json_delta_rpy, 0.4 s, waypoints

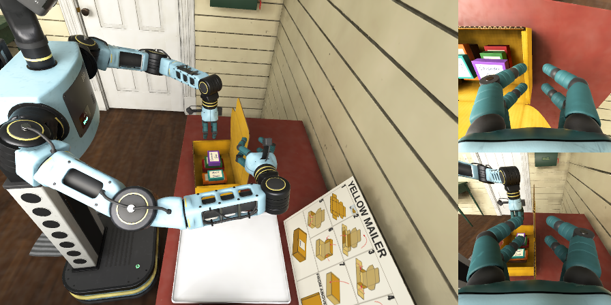R 608 -149 1077, -1 98 -21, 100 0 -4, 35, tips 18 -25 131, 19 25 131, -19 25 131, -19 -25 131. L 507 139 890, 0 -5 -100, 0 100 -5, 23, tips 18 19 131, 19 -20 131, -19 -20 131, -19 20 131. Base. Camera 419 -695 1594, 15 70 -69, 99 -14 8

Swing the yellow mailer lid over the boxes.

{"right": {"position": {"x": 0.2, "y": 34.4, "z": -7.1}, "grip": 0.19, "thumb": {"thumb_x": 0.0, "thumb_y": 6.7, "thumb_z": -1.1}, "index": {"index_x": 0.0, "index_y": -10.8, "index_z": -2.4}, "middle": {"middle_x": 0.0, "middle_y": -10.2, "middle_z": -2.4}, "ring": {"ring_x": 0.0, "ring_y": 10.8, "ring_z": -2.4}}, "left": {"position": {"x": -0.5, "y": -0.4, "z": -8.7}, "thumb": {"thumb_x": 0.0, "thumb_y": 0.3, "thumb_z": 0.4}, "index": {"index_x": 0.0, "index_y": 0.1, "index_z": 0.2}, "middle": {"middle_x": 0.0, "middle_y": -0.4, "middle_z": -0.4}, "ring": {"ring_x": 0.0, "ring_y": -0.5, "ring_z": 0.4}}}
